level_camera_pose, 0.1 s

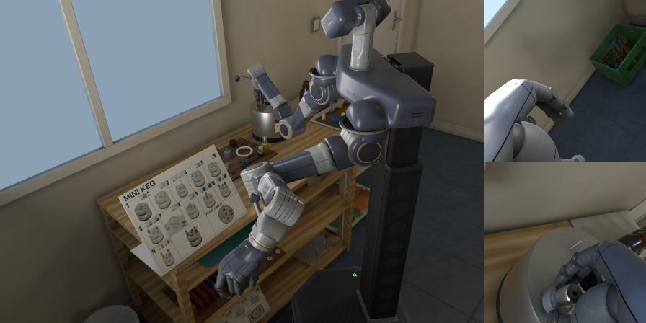R 22 784 1812, -1 100 0, 20 0 98, 28, tips 15 25 124, 24 67 125, 7 68 125, -10 43 56, -22 42 51. L -66 721 622, 0 100 0, 93 0 37, 45, tips 15 -17 124, 24 -76 126, 7 -77 125, -10 -40 66, -21 -39 60. Base. Camera 979, -4 52 85, 100 8 0
R505696703499600500520500598028t500500500i500500500m500500500r500500500l500500500 L483680405500600500593500537045t500500500i500500500m500500500r500500500l500500500 B500500500

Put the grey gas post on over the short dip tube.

R506696703500600500564500577013t502517496i498490497m500492497l501499501 L483680405500600500593500537044r500500499
